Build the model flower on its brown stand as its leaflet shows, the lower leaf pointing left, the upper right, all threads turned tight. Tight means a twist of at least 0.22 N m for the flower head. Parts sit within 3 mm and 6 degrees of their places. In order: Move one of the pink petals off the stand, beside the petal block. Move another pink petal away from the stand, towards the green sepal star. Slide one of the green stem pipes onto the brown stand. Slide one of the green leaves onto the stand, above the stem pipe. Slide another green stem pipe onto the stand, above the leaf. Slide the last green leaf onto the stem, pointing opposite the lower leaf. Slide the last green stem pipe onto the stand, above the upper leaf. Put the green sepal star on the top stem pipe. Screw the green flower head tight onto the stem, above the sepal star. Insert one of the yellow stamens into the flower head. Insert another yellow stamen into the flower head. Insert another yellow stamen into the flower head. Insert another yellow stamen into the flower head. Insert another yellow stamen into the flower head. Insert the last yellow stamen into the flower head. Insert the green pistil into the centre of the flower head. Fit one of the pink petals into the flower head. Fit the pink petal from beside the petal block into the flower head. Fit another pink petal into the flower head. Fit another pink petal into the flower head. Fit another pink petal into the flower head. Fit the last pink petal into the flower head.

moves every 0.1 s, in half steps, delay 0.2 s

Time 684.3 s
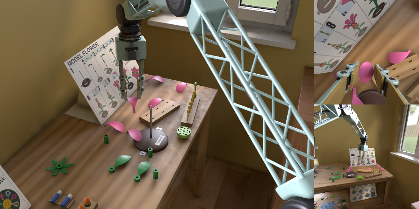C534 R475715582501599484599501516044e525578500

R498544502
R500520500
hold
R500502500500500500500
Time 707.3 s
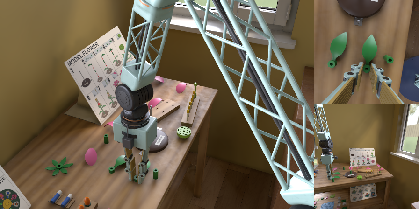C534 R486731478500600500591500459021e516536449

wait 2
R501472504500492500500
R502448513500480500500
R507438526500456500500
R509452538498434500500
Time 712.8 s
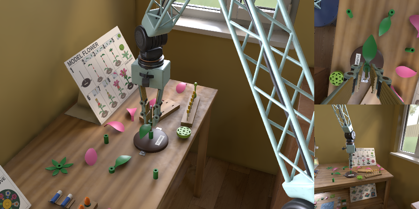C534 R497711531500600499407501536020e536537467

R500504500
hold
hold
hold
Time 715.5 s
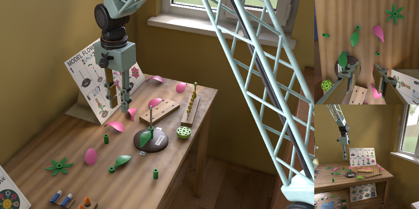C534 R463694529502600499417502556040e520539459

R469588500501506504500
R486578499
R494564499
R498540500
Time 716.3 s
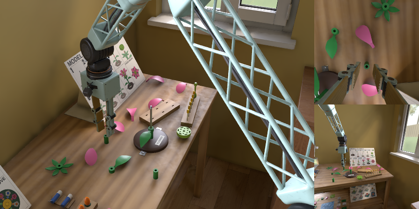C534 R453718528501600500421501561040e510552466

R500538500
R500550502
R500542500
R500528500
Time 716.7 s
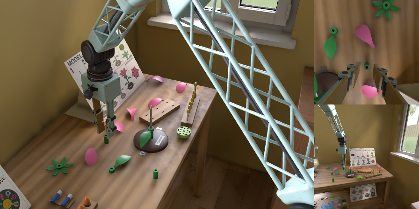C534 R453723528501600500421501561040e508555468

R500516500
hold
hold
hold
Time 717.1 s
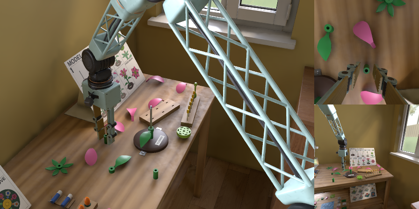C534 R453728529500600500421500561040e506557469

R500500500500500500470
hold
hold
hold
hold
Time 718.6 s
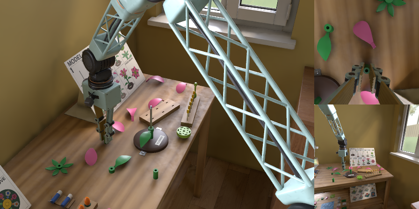C534 R453728529500600500421500561015e507557469

R512412500500502500500
R524400501500504500500
R544390503498506500500
R560392504498508500500
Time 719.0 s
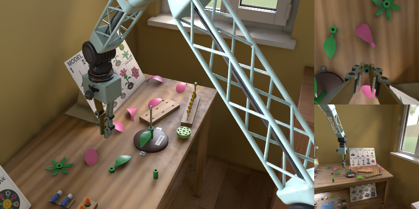C534 R455716529500600501421499562015e513548464

R578406505496510497500
R591416506496510497500
R602428508498512498500
R609436507498514498500
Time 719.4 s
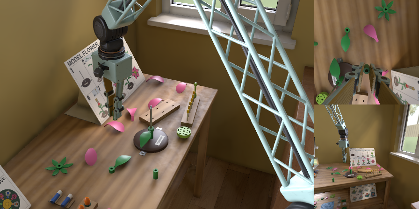C534 R465697529499600501425498566015e524537458

R609442507499514496500
R600452508497512495500
R573488504497508495500
R542520504
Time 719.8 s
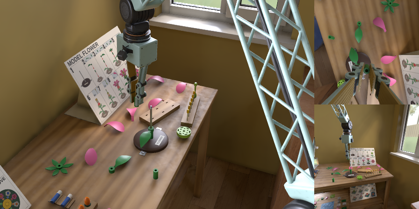C534 R489682531498600501432498573015e543524451

R516528503499502494500
R506512501
hold
hold
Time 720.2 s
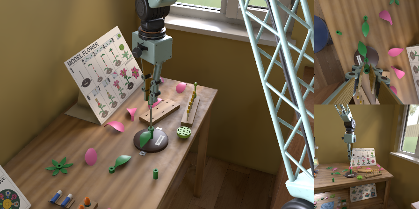C534 R497684531500600500434500575015e545525453

hold
R500506500
R500510500
R500512500
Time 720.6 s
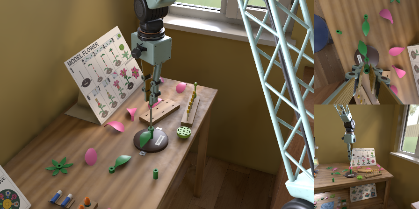C534 R497684531500600500434500575015e544525453

R500510500
R500510500
R500510500
R500510500
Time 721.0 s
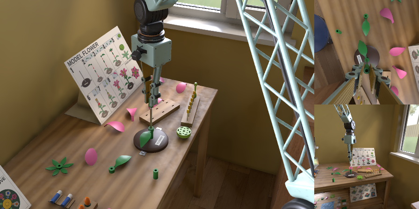C534 R497686531500600500434500575015e544526454

R500510500
R500510500
R500508500
hold
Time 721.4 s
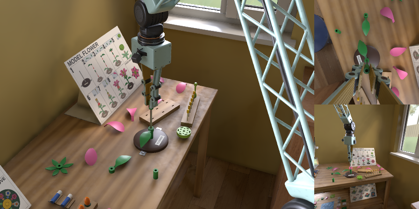C534 R497689531500600500434500575015e543527455

R500502500
hold
hold
R500524500
R500550500
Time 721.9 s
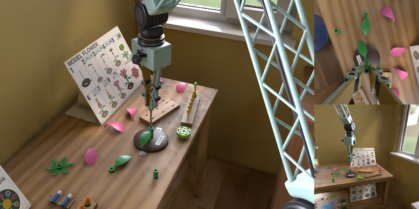C534 R497689531500600500434500575015e543527456

R500576500
R500580498
R500574500
R500558500
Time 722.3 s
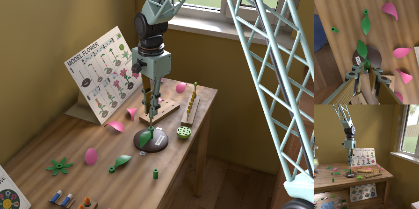C534 R497702531500600499434501575015e539532462

R500536500
R500520500
hold
hold
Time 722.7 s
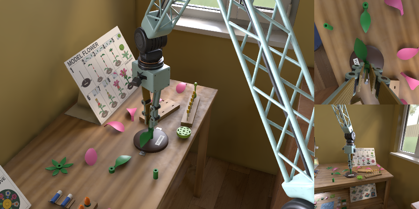C534 R497711531501600500434501575015e536537466

hold
R500500500500500500524
hold
hold
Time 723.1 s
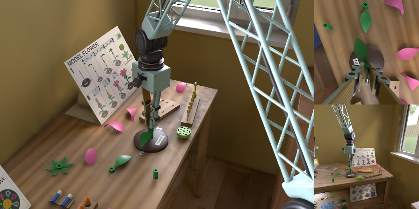C534 R497711531500600500434500575016e536536466

hold
hold
hold
R500472500
R500438500
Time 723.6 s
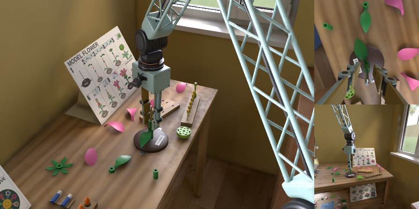C534 R497711531500600500434500575040e536536466

R500398500
R497384495
R480384476498498500500
R458404453498496500500
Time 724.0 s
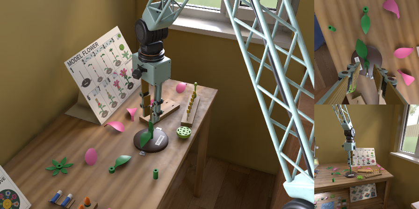C534 R497697531500600501434499575040e542528457

R437460426498492498500
R424516408498490498500
R418554400498490500500
R420560401498490502500
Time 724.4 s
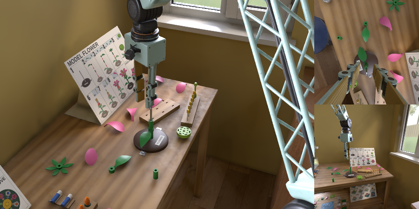C534 R488682520500600501431499572040e539522445

R425562406498490502500
R430568411498492502500
R441578427498494502500
R454588442495494503500
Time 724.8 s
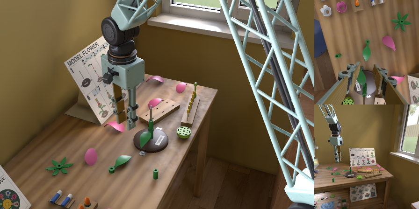C534 R472694501501600502426500568040e527526440

R467592461
R479592473497498504500
R491582486
R497568493
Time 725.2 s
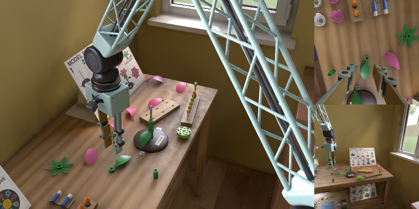C534 R463712490501600500424501565040e514534444

R500538498
R500514498
R500500500
hold
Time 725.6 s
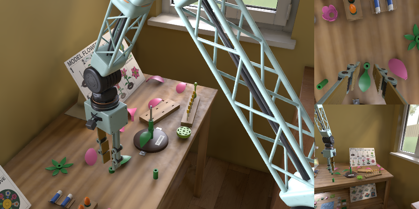C534 R462723489501600500424501565040e509539447

hold
hold
R500512500
R500526502
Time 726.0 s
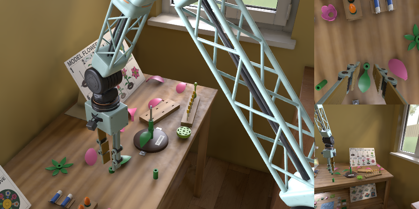C534 R462723489500600500424500565040e510539447

R500534502
R502532502
R500522500
R500512500
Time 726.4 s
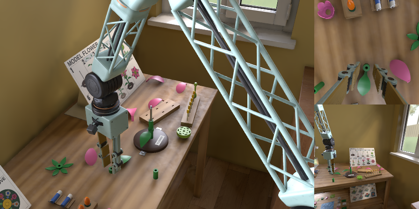C534 R462729489500600500424500565040e507543450

R500504500
hold
hold
R500500500500498500474
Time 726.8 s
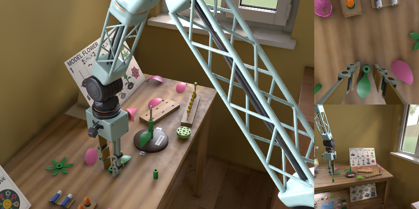C534 R462731489500600500424500565040e506544451

hold
R500500500500500500500
hold
hold
hold
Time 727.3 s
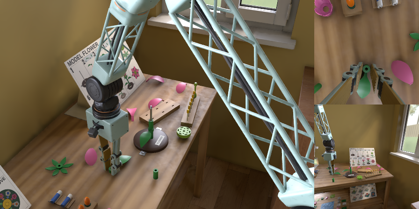C534 R462731489500600500424500565021e506544451

hold
R500500500500500500490
hold
hold
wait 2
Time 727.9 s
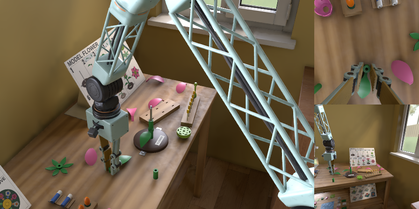C534 R462731489500600500424500565020e506544451

R500472500
R500442500
R502404500
R505388507500498500500
R517376520498496498500
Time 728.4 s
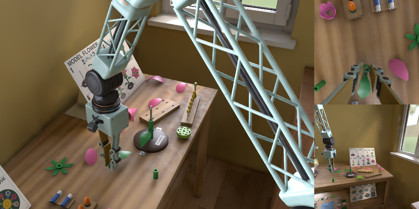C534 R462720489499600501424499565020e511537446

R528380534498492498500
R542392553496488497500
R558406569498484498500
R569426585498482498500
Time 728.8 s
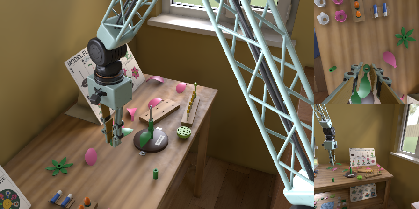C534 R468696495499600501420499560020e526525439

R576444592500480498500
R578456599500478498500
R580464599501478496500
R579480597503478496500
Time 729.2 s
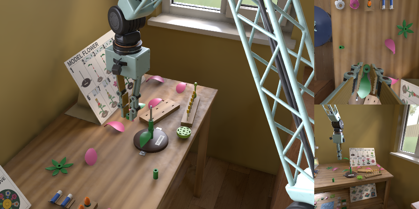C534 R482683513498600499413499549020e539522443

R572498588503480496500
R550526559503488496500
R525544529505494497500
R506538509
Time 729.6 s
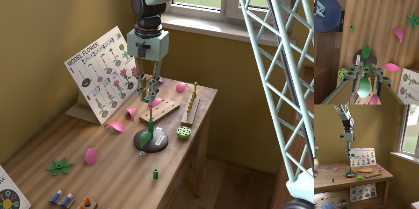C534 R496681530499600498407500537020e545524452

hold
hold
hold
R500504500
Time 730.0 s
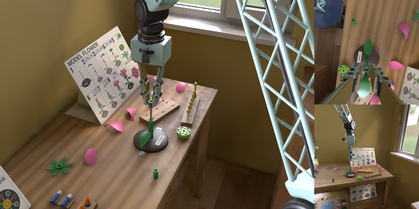C534 R497686531500600501407500536020e544525454

R500506500
R500510500
R500510500
R500510500
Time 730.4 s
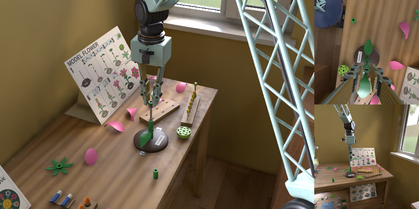C534 R497687531500600500407500536020e544526454

R500510500
R500510500
R500510500
R500510498
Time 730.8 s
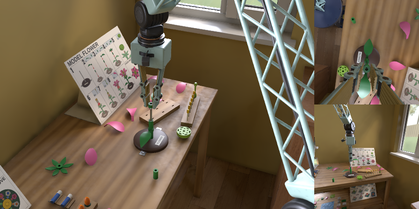C534 R497689531500600500407500536020e543526455

R500510500
R500510500
R500506500
hold
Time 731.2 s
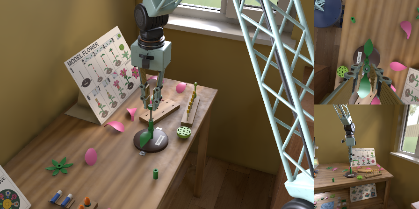C534 R497691531500600500407500536020e542527456

hold
R500524500
R500548500
R500562500
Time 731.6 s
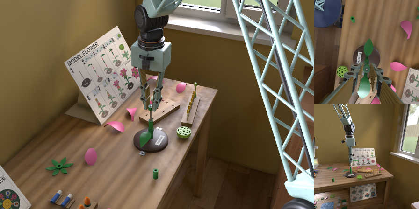C534 R497693531500600500407500536020e542528457

R500554500
R500536500
R500520500
hold
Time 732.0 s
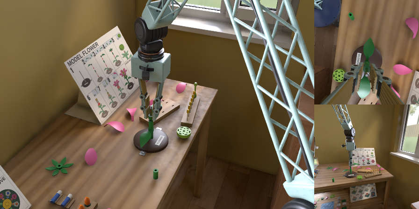C534 R497704531500600500407500536020e539533463

hold
hold
R500500500500500500519
hold
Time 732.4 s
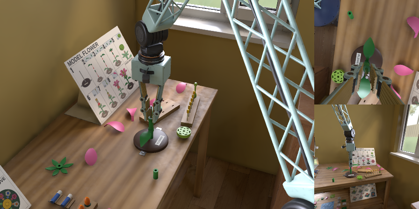C534 R497704531500600501407500536020e539533463

hold
hold
hold
hold
